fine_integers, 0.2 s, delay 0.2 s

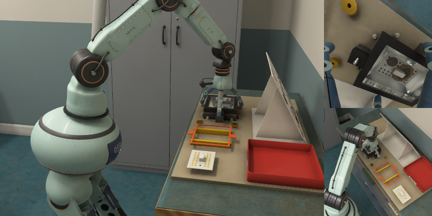R 437 317 55, 1 0 -100, 1 100 0, 142, tips 0 -99 136, 85 49 136, -85 49 137. Base. Camera 509 -1284 617, -19 92 -33, 98 20 1
43744,31742,5540,84,31315,52,14210,0,-9867,13595,8512,4921,13642,-8506,4900,13650,0,0,0

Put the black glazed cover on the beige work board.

43741,31741,5079,80,31287,75,14210,0,-9452,13887,8188,4692,13859,-8133,4718,13870,4,-2,-2
